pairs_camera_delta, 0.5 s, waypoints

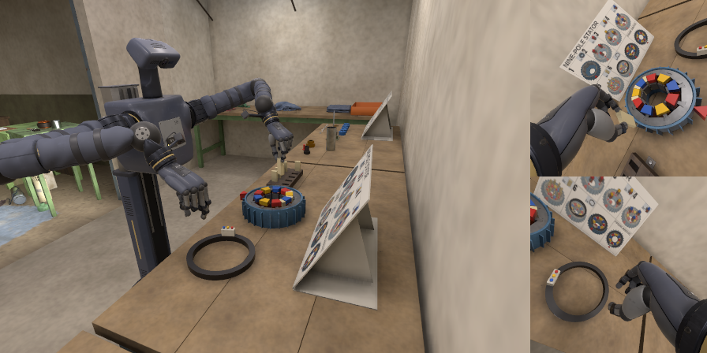R -177 93 716, 4 93 36, 93 10 -36, 18, tips 15 23 124, 15 70 126, 7 44 74, -10 41 66, -21 39 59. L 55 -70 1076, 6 94 34, -57 -24 78, 9, tips 15 -31 124, 15 -65 125, 6 -44 64, -10 -41 57, -22 -41 52. Base. Camera 505, -4 -93 -36

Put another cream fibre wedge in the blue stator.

R: position x=+0 y=+0 z=+0 grip=+1 thumb thumb_x=+0 thumb_y=+1 thumb_z=+0 index index_x=+0 index_y=-1 index_z=+0 middle middle_x=+0 middle_y=+0 middle_z=+0 ring ring_x=+0 ring_y=+0 ring_z=-1 little little_x=+0 little_y=+0 little_z=-1 | L: position x=-34 y=+58 z=-125 rotation rx=+1.1 ry=+37.8 rz=+15.0 grip=-9 thumb thumb_x=+1 thumb_y=-13 thumb_z=-4 index index_x=+2 index_y=+13 index_z=-4 middle middle_x=+0 middle_y=+0 middle_z=-1 ring ring_x=-1 ring_y=-2 ring_z=-1 little little_x=+0 little_y=+0 little_z=-1 | base forward=+0 left=+0 turn_left=+0.0
